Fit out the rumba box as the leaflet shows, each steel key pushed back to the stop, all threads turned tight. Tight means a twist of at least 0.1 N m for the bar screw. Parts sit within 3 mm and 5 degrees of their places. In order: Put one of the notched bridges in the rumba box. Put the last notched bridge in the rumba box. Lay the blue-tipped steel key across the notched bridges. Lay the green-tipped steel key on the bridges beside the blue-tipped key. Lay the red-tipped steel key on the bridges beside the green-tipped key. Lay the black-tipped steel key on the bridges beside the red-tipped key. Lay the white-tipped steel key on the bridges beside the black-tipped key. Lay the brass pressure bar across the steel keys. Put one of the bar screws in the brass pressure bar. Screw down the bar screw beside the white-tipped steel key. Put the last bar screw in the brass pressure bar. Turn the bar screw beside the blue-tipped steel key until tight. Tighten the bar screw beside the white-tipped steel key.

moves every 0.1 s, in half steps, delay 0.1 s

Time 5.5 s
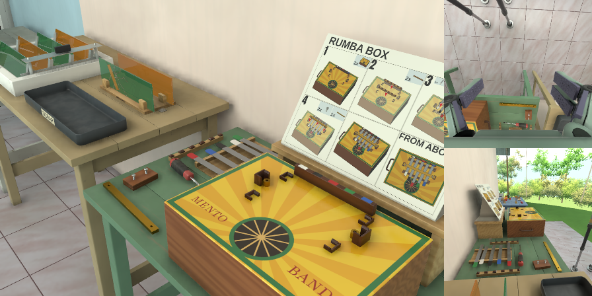C529 R373605430500600500431500572120e304578383

hold
Re499514511
Re499532525
Re503544537
Re503536530
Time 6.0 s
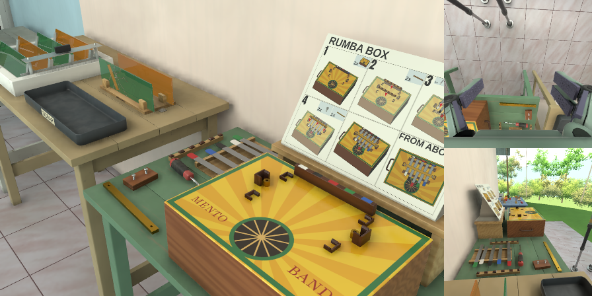C529 R373605430500600500431500572120e304581386

hold
hold
hold
hold
B503500500
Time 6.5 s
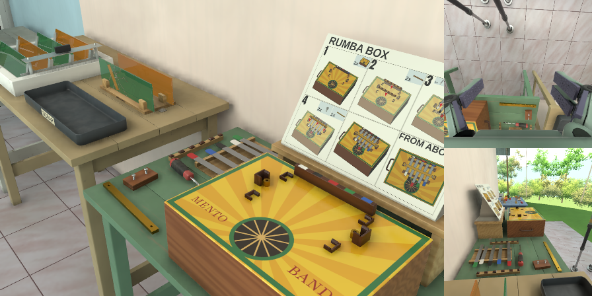C529 R373605430500600500431500572120e304585389

B510500499
B520501499
B531502498
B541502498
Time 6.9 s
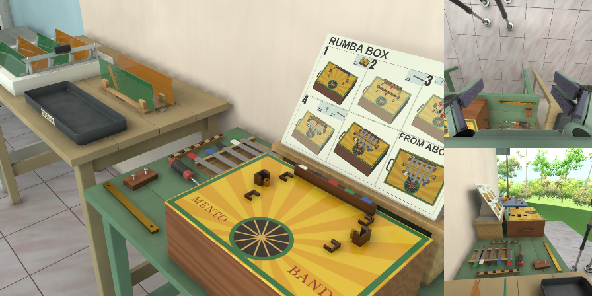C529 R377605434500600500431500572120e307585392

B549502497
B555502497
B562503496
B565503496
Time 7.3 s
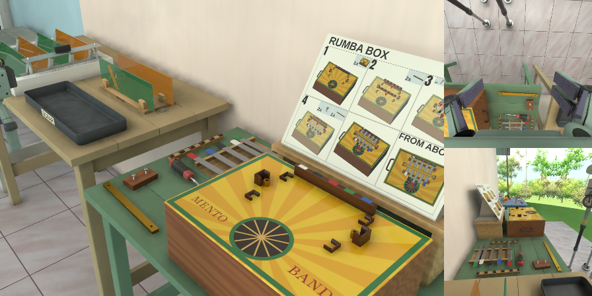C529 R393605449500600500432500573120e322585407

B569503496
B568503496
B570503496
B567503496
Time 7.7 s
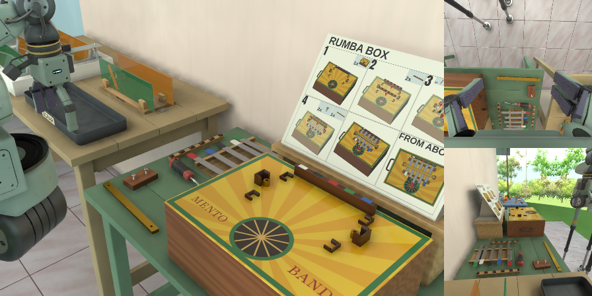C529 R415605470500600500433500574120e343585428

B563503497
B558503497
B552502497
B545502497
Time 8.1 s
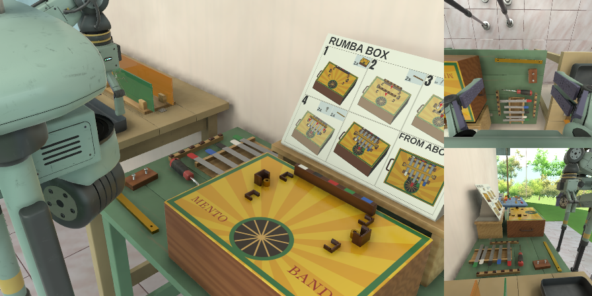C529 R435605488500600500433500575120e363585448

B535502498
B525501498
B516501499
hold
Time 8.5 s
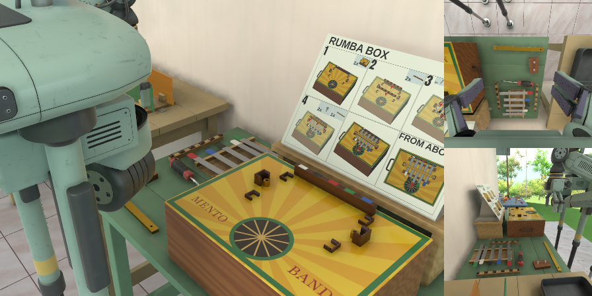C529 R446605498500600500434500575120e375585459

hold
hold
hold
hold
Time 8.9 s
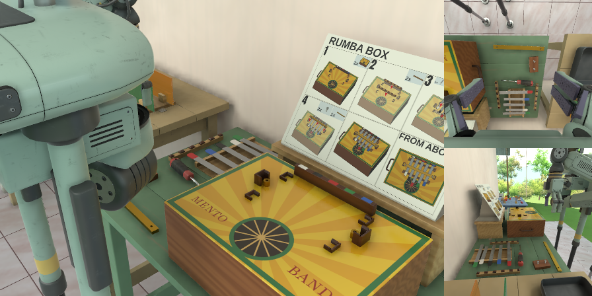C529 R446605498500600500434500575120e376585460

hold
R500496500500500500460
R504480507500496500460e505466490
R507464517500492500460e511436482
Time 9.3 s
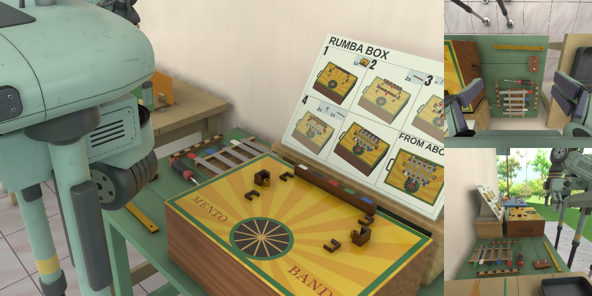C529 R446604498500600500434500575119e376585460

R515464535500478500460e521424487
R522472552500464500460
R527486561500450500460e535468533
R530498564502440499460e534484542
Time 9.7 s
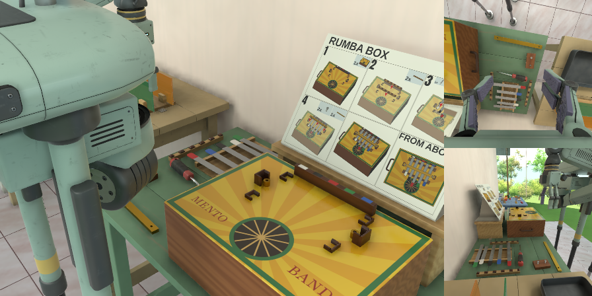C529 R450597507499600499420500560087e380571459

R526512559502438499460e529496541
R526520557502436499460e526498538
R524530553500436500464e524504537
R524534551500436500500
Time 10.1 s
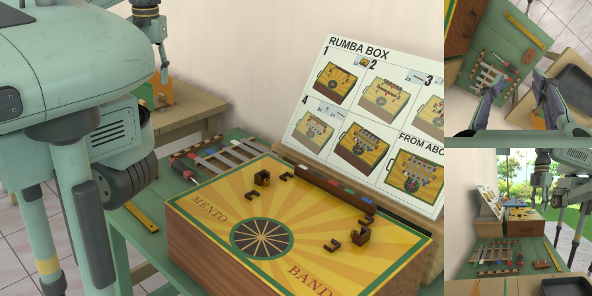C529 R456600520500600499402500518051e387569468

R521536550502436499500e521504529
R521538548502436499500e521506527
R520540546502438499500e520502523
R520542544502436499500e521496521
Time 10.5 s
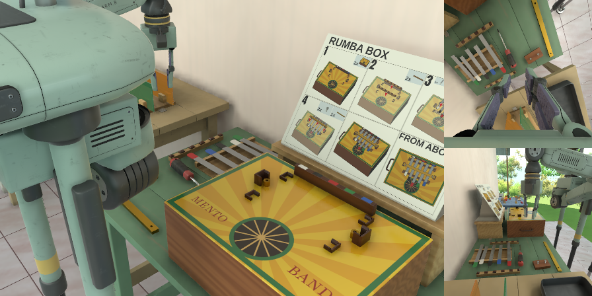C529 R460608530500600499404500471028e392570475

R519542542502436499500e523496520
R520546544500436500500e523498522
R520546544500436500500e522518531
R519546542502436499500e519532536
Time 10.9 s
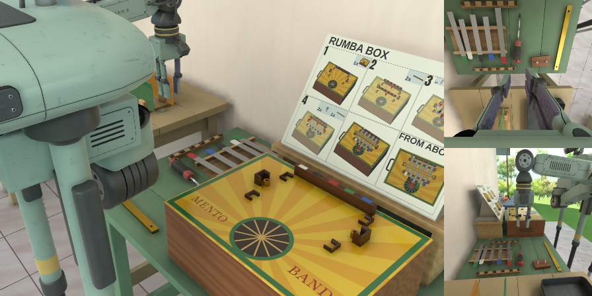C529 R464617540500600499428499431028e397569480

R517546541502436499500
R517548543502434499500
R519548542500434500500
R518548538500438500500
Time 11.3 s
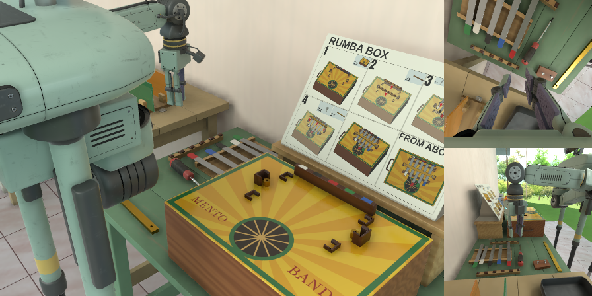C529 R468628549500600500468500405028e402575487

R518548538502438501500e528508523
R516548539502438501500e527508521
R516550539500436500500e527512521
R515550535500436500500
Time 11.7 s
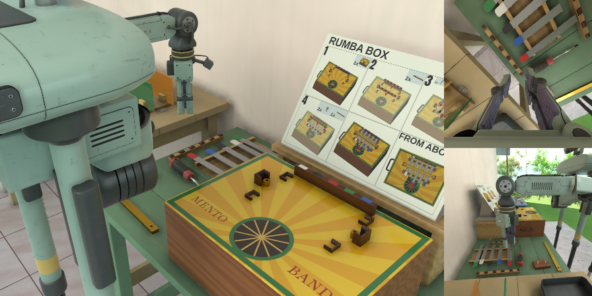C529 R472638557500600500514500401028e408577492

R515554535502436499500
R516558533502440499500e533504519
R517562528500452500500e555454510
R514562527500462500500e580420503
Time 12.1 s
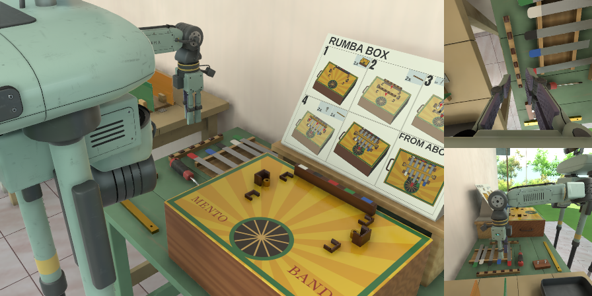C529 R475650564500600499556499417028e414581497

R506552521502476499500e570438502
R500542515504488499500e539476503
R500526506502496499500e513496502
R500510500
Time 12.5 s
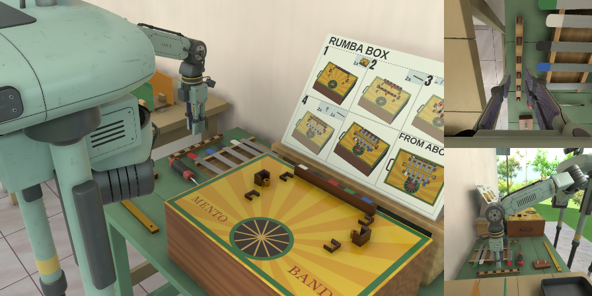C529 R476661568500600500568500427028e428570498

hold
hold
hold
R502516501
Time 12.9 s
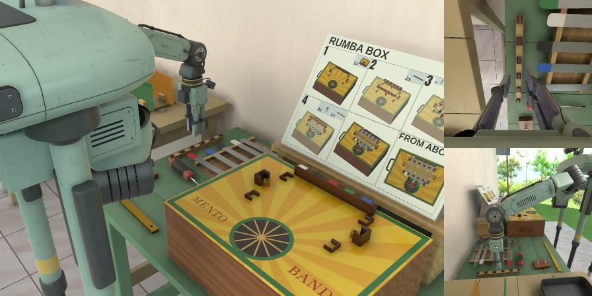C529 R476661568500600500568500427028e428570498

R504530501
R507540502500502500500e509516510
R505538503e513510509
R504538501e511512509
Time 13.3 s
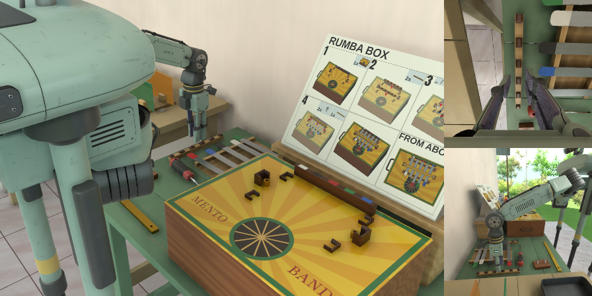C529 R477668569500600500568500426028e429572500

R502538499e507516508
R500536500e504516507
R500528500e506512506
R500516500
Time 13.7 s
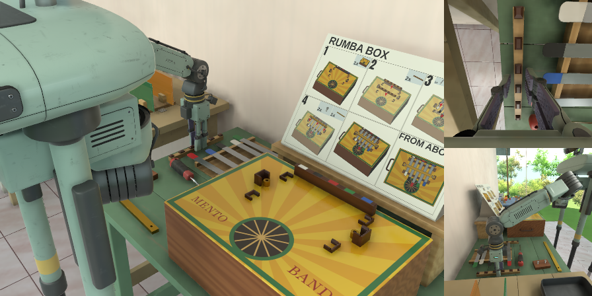C529 R478675569500600500568500426028e431575501

hold
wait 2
R500500500500500500472
hold
hold
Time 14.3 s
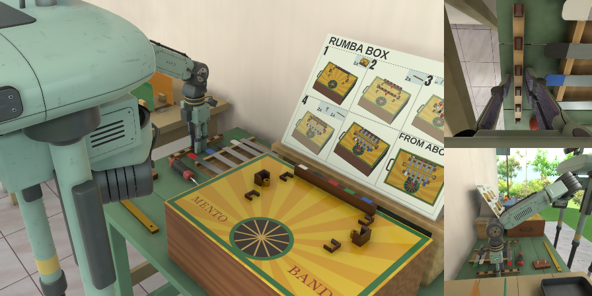C529 R478677569500600500568500426028e431576502

hold
hold
hold
hold
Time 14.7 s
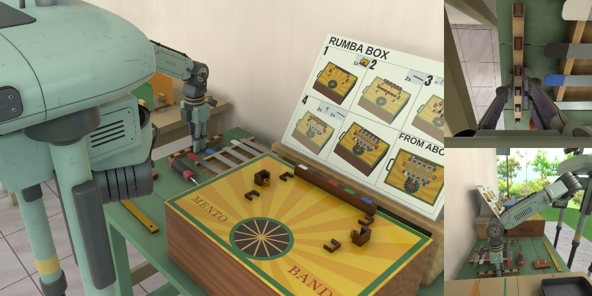C529 R478677569500600500568500426015e431576502

hold
R500490500
R500470500
R503450495500504500500
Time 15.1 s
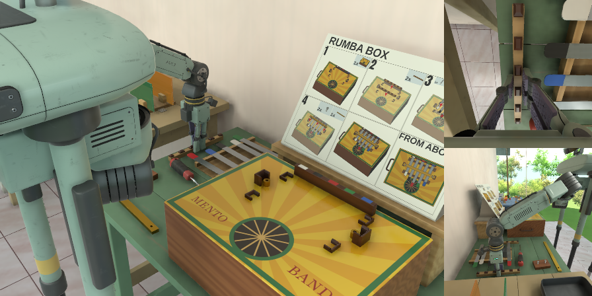C529 R478676569500600500568500426015e431576502

R504436486500512500500e477480486
R509432474500524500500e462490484
R511436461500540500500e455496482
R514446456498554501500e454508485
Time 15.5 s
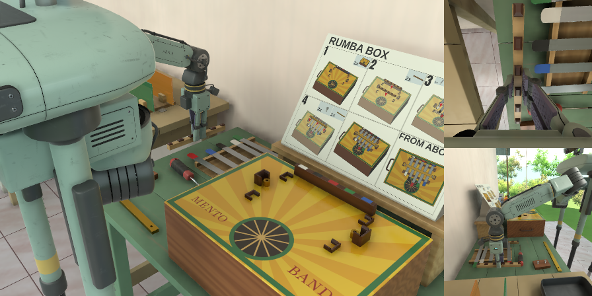C529 R479664566500600500560500420015e426572499

R512454457498560501500e457518490
R513464461498562501500e460528493
R512472463500562500500e469524495
R510476465500564500500e472530498
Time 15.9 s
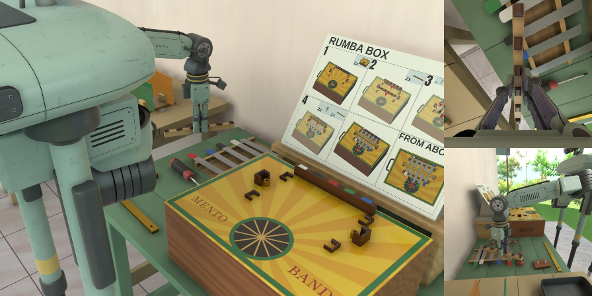C529 R482653557500600500522500403015e417574496

R509476468500562500500e477526499
R511478467498562501500e484512496
R510478465498562501500e490500495
R510480465500562500500e492496494
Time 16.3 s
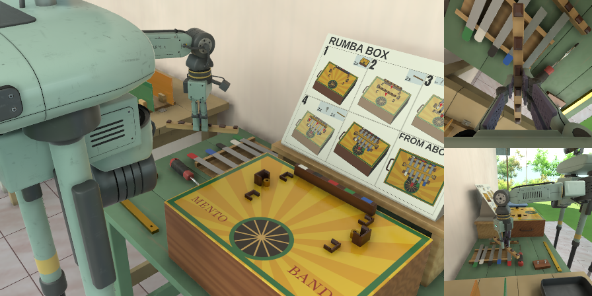C529 R484648549500600501476500403015e412579495

R511480467500562500500e492496494
R510480465498562501500e494496495
R512480465498564501500e493500496
R512480465500564500500e493502496
